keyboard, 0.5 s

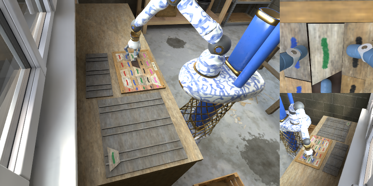R 21 762 1027, -3 100 8, 96 5 -28, 65, tips 0 -39 147, 36 20 147, -36 20 147. Base. Camera 781, 7 76 65, 100 -10 0

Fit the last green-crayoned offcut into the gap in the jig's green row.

> r1 w2 x1 middle 2 0 -1
